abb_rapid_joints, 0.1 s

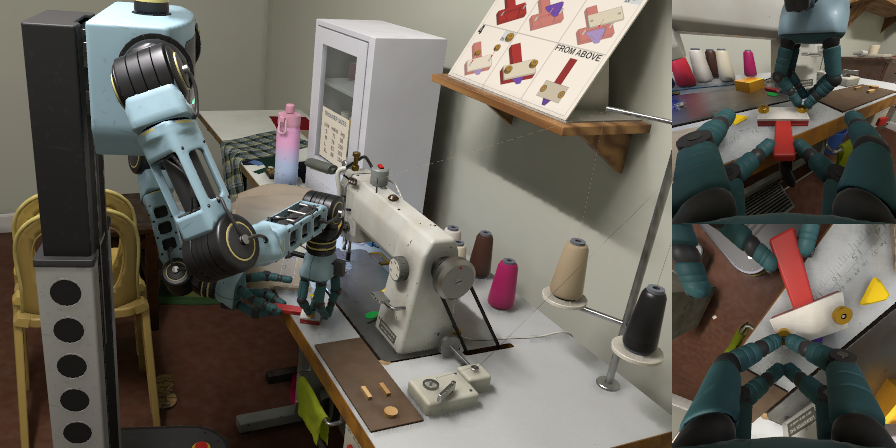R joints 22 26 -56 99 29 -89 1, 379 -106 35, 4 -3 -100, 60 80 0, 2, tips 19 -9 130, 19 9 129, -19 6 130, -19 -6 130. L joints -13 6 -64 64 -121 -58 -140, 302 -43 25, 95 -29 -8, -30 -96 0, 112, tips 19 70 129, 19 -59 132, -19 -17 131, -19 18 131. Torso joints 789. Base. Camera 178 -1288 738, 17 90 -39, 99 -15 8
T_ROB_R: MoveAbsJ [21.6,26.1,-56.5,98.7,29.5,-89.3,0.8], vmax, fine, tool0;
T_ROB_R: g_MoveTo 2.0;
T_ROB_R: Set_thumb [18.5,-9.4,129.6];
T_ROB_R: Set_index [18.6,8.8,129.0];
T_ROB_R: Set_middle [-18.6,5.6,130.2];
T_ROB_R: Set_ring [-18.6,-6.3,130.0];
T_ROB_L: MoveAbsJ [-13.1,5.9,-63.7,64.4,-121.2,-57.9,-139.7], vmax, fine, tool0;
T_ROB_L: g_MoveTo 111.7;
T_ROB_L: Set_thumb [18.6,70.4,129.1];
T_ROB_L: Set_index [18.6,-59.0,131.8];
T_ROB_L: Set_middle [-18.6,-17.4,130.6];
T_ROB_L: Set_ring [-18.6,17.7,130.9];
Set_torso [788.5];
Set_base [0.0,0.0,0.0];

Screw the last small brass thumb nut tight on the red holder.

T_ROB_R: MoveAbsJ [17.6,24.2,-52.4,98.3,25.8,-90.9,16.8], vmax, fine, tool0;
T_ROB_R: g_MoveTo 0.0;
T_ROB_R: Set_thumb [18.6,-3.9,127.1];
T_ROB_R: Set_index [18.6,-0.7,125.5];
T_ROB_R: Set_middle [-18.6,-5.9,124.7];
T_ROB_R: Set_ring [-18.6,5.2,124.6];
T_ROB_L: MoveAbsJ [-13.2,6.0,-63.7,64.8,-121.1,-57.7,-139.9], vmax, fine, tool0;
T_ROB_L: g_MoveTo 111.5;
T_ROB_L: Set_thumb [18.6,69.9,129.2];
T_ROB_L: Set_index [18.6,-58.0,131.9];
T_ROB_L: Set_middle [-18.6,-4.3,125.8];
T_ROB_L: Set_ring [-18.6,4.2,125.9];
Set_base [-0.1,-0.1,0.0];
